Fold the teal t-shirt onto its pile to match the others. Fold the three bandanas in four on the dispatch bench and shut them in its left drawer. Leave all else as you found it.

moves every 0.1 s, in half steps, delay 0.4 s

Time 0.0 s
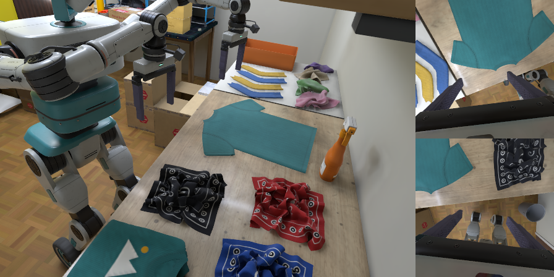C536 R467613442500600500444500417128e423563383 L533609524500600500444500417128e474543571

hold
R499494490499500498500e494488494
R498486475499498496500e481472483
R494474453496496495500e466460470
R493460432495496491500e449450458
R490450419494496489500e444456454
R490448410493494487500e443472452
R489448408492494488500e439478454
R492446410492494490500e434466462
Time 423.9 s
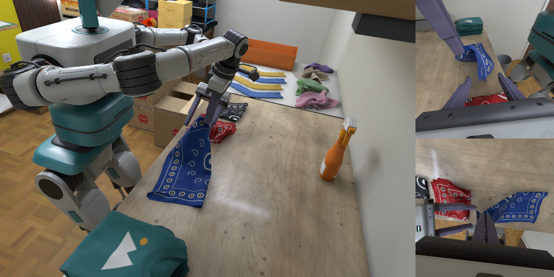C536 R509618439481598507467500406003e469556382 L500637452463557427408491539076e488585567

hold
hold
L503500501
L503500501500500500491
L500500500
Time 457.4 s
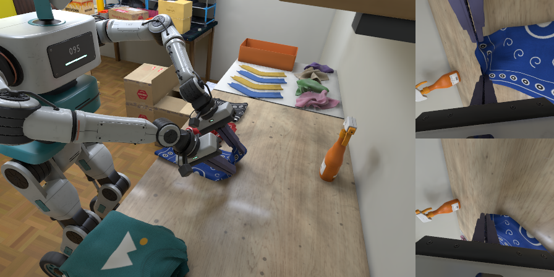C536 R531637401572564526431568524003e416573356 L541638427567573487431568524002e465564499

L504500499499500498500
L500498500
hold
hold
hold
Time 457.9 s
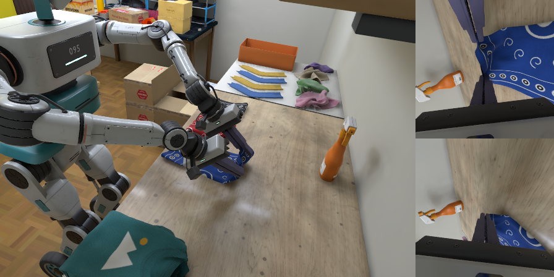C536 R536637399574562525433570523003e418575358 L546638425569571487432570524002e465568496

hold
hold
hold
R502500499
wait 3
R496496501500502500500 L498496501498502501500
R491490503501502502500 L494490502
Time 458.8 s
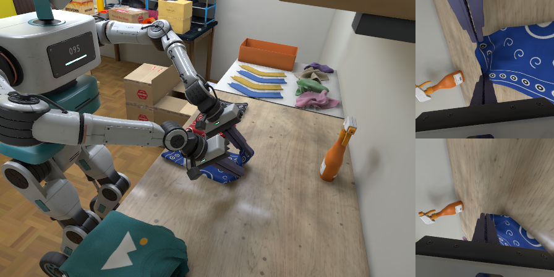C536 R537637399574562525433570524003e418575358 L546638425570571487433570524002e465568497

R489482506501504502500 L491482505499504503500
R486480507499506504500 L487478507499506503500
R482474509499508504500e496464501 L484472508499508503500e504466528
R477470512500508506500e494460500 L482466509499510503500e502462531
R473466514500508506500 L476464510499512504500
R469466515498510507500 L473466514498512505500
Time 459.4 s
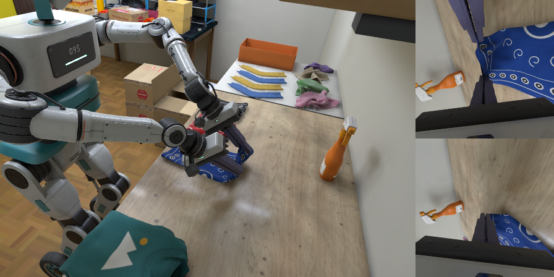C536 R535635400574563524433570525003e417572358 L545636425569571485433570524002e465566499

R466468518498510507500 L470468517497508503500
R464472519499508504500 L466470518499504503500
R460478518500504500500 L460476518
R456482520499500496500 L458484519
R455486522498500494500 L457490522e490470527
